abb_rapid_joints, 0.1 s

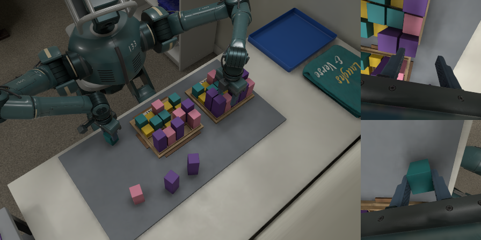R joints 134 39 -128 141 -72 62 -26, 278 -151 59, 0 -1 -100, -93 -36 0, 37. L joints 128 56 -113 104 -68 94 -40, 431 283 173, 0 0 -100, 99 11 0, 57. Torso joints 246. Base. Camera 900 -227 1075, -45 29 -85, 53 85 1
T_ROB_R: MoveAbsJ [134.1,39.2,-128.4,140.7,-72.5,61.6,-25.7], vmax, fine, tool0;
T_ROB_R: g_MoveTo 37.1;
T_ROB_L: MoveAbsJ [128.1,56.3,-113.1,103.5,-68.1,94.3,-39.8], vmax, fine, tool0;
T_ROB_L: g_MoveTo 57.0;
Set_torso [246.1];
Set_base [0.0,0.0,0.0];

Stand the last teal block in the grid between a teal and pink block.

T_ROB_R: MoveAbsJ [134.6,39.5,-128.0,140.6,-71.7,62.1,-26.1], vmax, fine, tool0;
T_ROB_R: g_MoveTo 0.0;
Set_base [-0.2,0.0,0.0];
